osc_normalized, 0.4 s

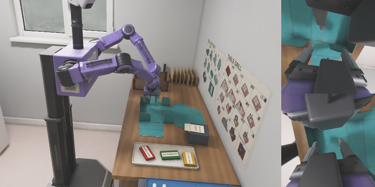R 503 140 86, -1 40 -92, 100 5 1, 69. L 513 218 82, -1 -8 -100, -100 -6 2, 94. Base. Camera 497 -1323 835, -4 90 -43, 100 7 6

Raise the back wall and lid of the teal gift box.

[-0.366, -0.080, -0.211, -0.083, 0.008, -0.001, 0.06, 0.000, 0.000, 0.000, 0.000, 0.000, 0.000, -1.00, 0.000, 0.000, 0.000]
